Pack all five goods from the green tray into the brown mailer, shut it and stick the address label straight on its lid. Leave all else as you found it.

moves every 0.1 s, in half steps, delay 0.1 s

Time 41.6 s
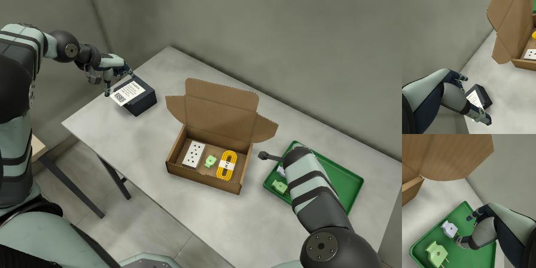C555 R573673342500600501554499584027t513512604i513567605m506537562r491533555e547589261 L444629386499600500439499421061t513511603i513411604m505463562r492466555e437557307

hold
hold
hold
hold
hold
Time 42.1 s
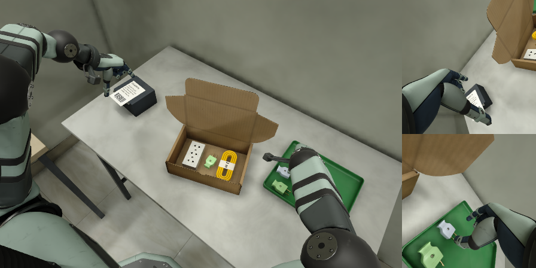C555 R574673343500600501552499585027t513512604i513567605m506537562r491533555e548590261 L444629386499600500439500421061t513511603i513411604m505463562r492466555e437557307

hold
R496518501499500498500
R495538503497498499500
R495552503497498499500
R497554502
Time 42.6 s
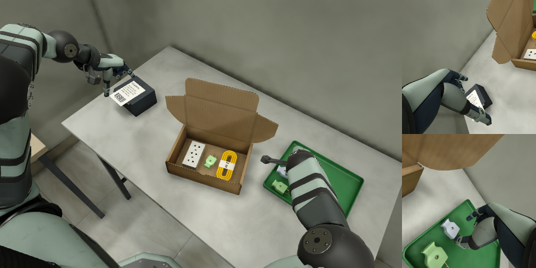C555 R574681343500600500552500586027t513512604i513567605m506537562r491533555e548594264 L444629386499600500439499421061t513511603i513411604m505463562r492466555e437557307

R498546501
R499534498
R498518497
hold
R499498498
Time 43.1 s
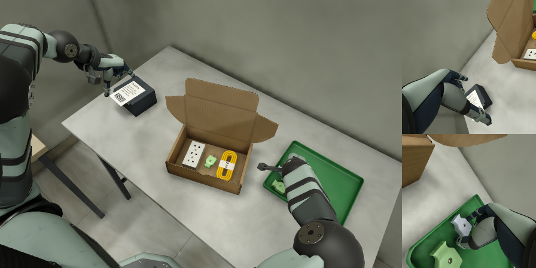C555 R573689344500600500552500586027t513512604i513567605m506537562r491533555e549599266 L444629386499600500439499421061t513511603i513411604m505463562r492466555e437557307

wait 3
Rt500504500i500497500
Rt500507500i500493500
Rt500510500i500490500
Rt500502500i500498500
Rt501508499i501492499m500500499r500500499
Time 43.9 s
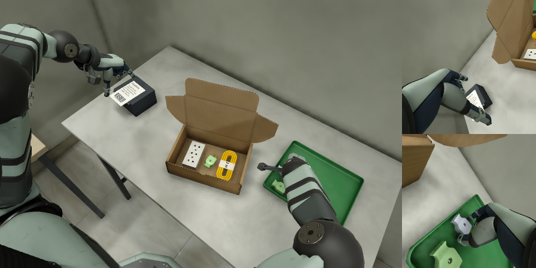C555 R574689344500600500552500586016t513519604i513560605m506537562r491533555e549599266 L444629386499600500439499421061t513511603i513411604m505463562r492466555e437557307

Rt501515496i502485496m500500497r500500497
Rt501520494i502481494
Rm500500497
Rt502519495i503481494m500500497r500500498
Ri503482494r500500498
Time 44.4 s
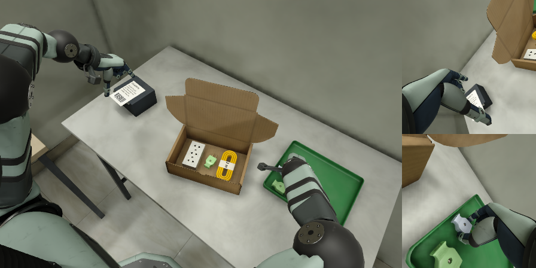C555 R574689344500600500552500586013t513521604i513558605m506537558r491534552e549599266 L444629386499600500439499421061t513511603i513411604m505463562r492466555e437557307

Rm500500497r500500498
Rr500500498
hold
Rm500500498r500501498
R499490498
R499474498
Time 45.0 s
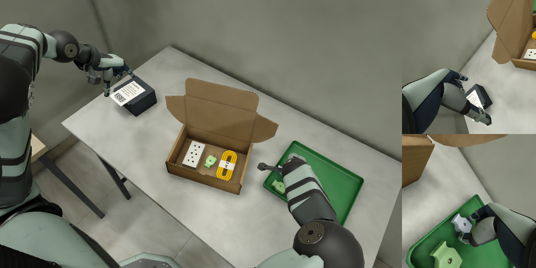C555 R574689344500600500552500586013t513521604i513558605m506537555r491534549e549599266 L444629386499600500439499421061t513511603i513411604m505463562r492466555e437557307

R496456498m500501499r500501499
R489440495e496470483
R473430489500498500500
R450428478500494500500
R427434477500492500500
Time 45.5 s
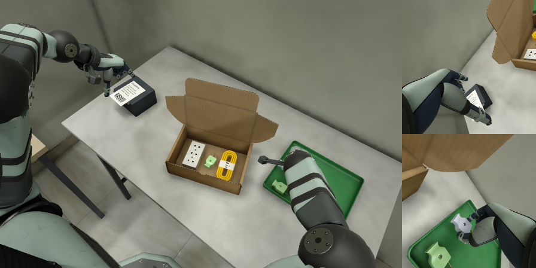C555 R570674342500600500551500586014t513521604i513558605m506538553r491535548e547587260 L444629386499600500439499421061t513511603i513411604m505463562r492466555e437557307

R410444483500492500500
R401462499498492501500
R397480516498492501500
R396492528498492501500
R397496533500492500500
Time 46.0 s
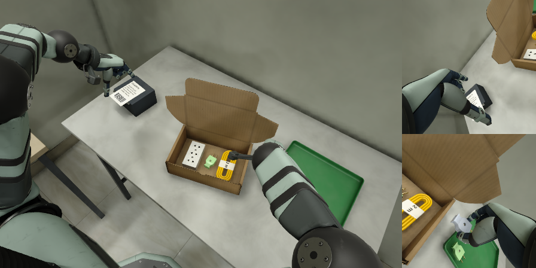C555 R544664342500600500544500590014t513521604i513558605m506538553r491535548e538577262 L444629386499600500439499421061t513511603i513411604m505463562r492466555e437557307

R397498533500492500500e456498549
R396500531500492500500e454502550
R396500531500492500500e450502551
R395498534500492500500
R397500533500492500500
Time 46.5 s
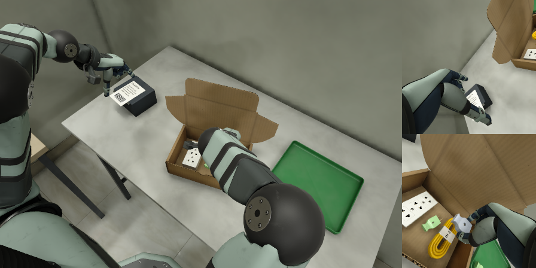C555 R519663350501600500537500593014t513521604i513558605m506538553r491535548e527576272 L444629386499600500439499421061t513511603i513411604m505463562r492466555e437557307

R399506532501492502500
R418524526501494502500
R451554513
R480568506
R496564501
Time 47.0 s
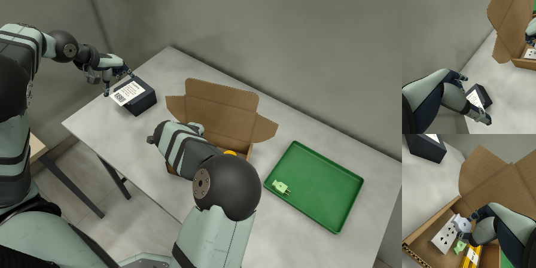C555 R496670358501600500532500595014t513521604i513558605m506538553r491535548e513581284 L444629386500600500439500421061t513511603i513411604m505463562r492466555e437557307

R501548497
R499532496
R501516497
R501506497
hold
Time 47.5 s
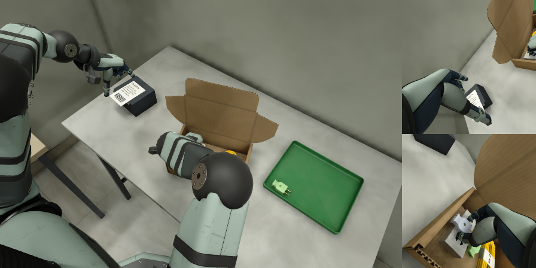C555 R495682358500600500532500595014t513521604i513558605m506538553r491535548e512588289 L444629386499600500439499421061t513511603i513411604m505463562r492466555e437557307

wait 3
Rt501510498i501491498
Rt500501500i500499500
Rt500499500i500501500
hold
Rt500499500i500501500
Rt500499500
Rt500494500i500504500
Rt500492500i500506500m500499504r500499504
Rt500492500i500507500m500499506r500498505
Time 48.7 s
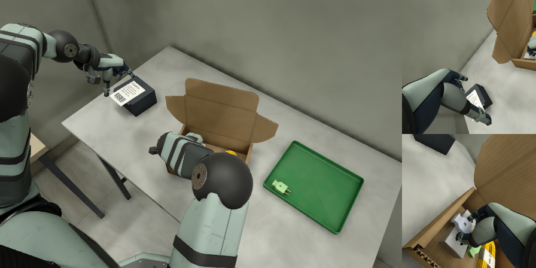C555 R495682358500600500532500595018t513519604i513561605m506538553r491535548e512588289 L444629386499600500439499421061t513511603i513411604m505463562r492466555e437557307

Rt500494500i500506500m500499506r500498505
Rt500496500i500504500m500500505r500500504
Rr500500503
Rt500501500m499500503
Rt500509500i500492500m500500501
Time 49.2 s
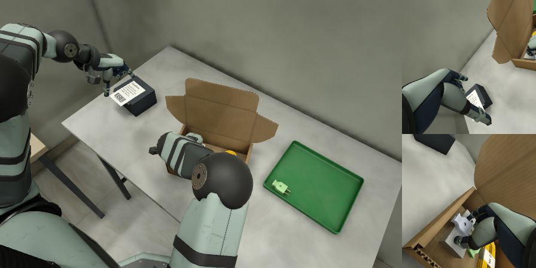C555 R495682358500600500532500595029t513511604i513569605m506536562r491533555e512588289 L444629386499600500439499421061t513511603i513411604m505463562r492466555e437557307

R501492497t501517498i501484498m500500498r500500498
R501480497t502522496i502479496
R501456497t500495500i500503500m500500501r500500501
R502428496t499491501i499507501
R522422490500502500500t499490501i499508501
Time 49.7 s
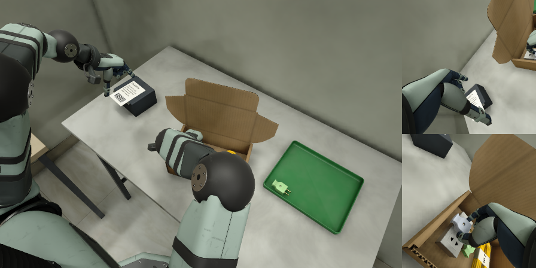C555 R495675358500600500532500595017t513519604i513560605m506536561r492533554e512585287 L444629387499600500439499421061t513511603i513411604m505463562r492466555e437557307

R552444477500508500500t500495500i500504500e533472463
R578470469500514500500t500499500i500501500e548484463
R593488467500514500500t500501500i500499500e550492464
R596498464500514500500e552496466
R595502463500516500500t500501500i500499500e552500466
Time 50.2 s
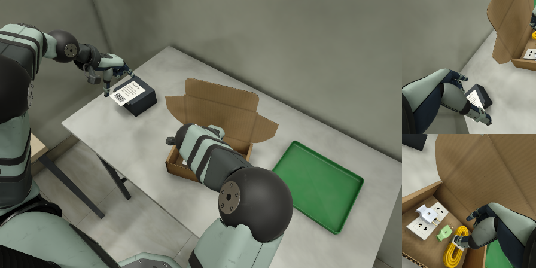C555 R514665352500600500541500591026t512513604i513566605m505536562r491533556e521577277 L444629386499600500439499421061t513511603i513411604m505463562r492466555e437557307

R593506462500516500500e548506468
R594510464500516500500
R595514463500516500500
R594518464499516498500
R594522464499514498500
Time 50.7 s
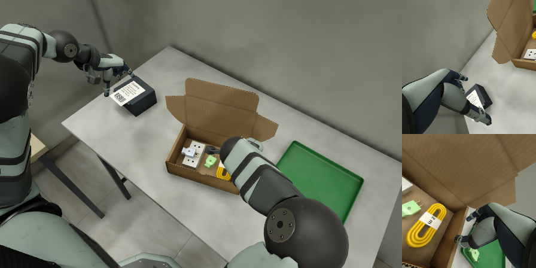C555 R540668342500600500554500584025t512513604i513565605m505536562r491533556e535578267 L444629386499600500439499421061t513511603i513411604m505463562r492466555e437557307

R592524465502514499500
R584522468502514499500
R567518474500512500500
R544510483500508500500
R519502492
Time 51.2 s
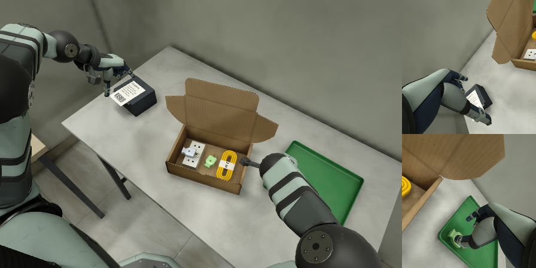C555 R562674335500600499564500577025t512513604i513565605m505536562r491533556e544583260 L444629386499600500439499421061t513511603i513411604m505463562r492466555e437557307

hold
hold
hold
hold
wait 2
R505506497506500494500
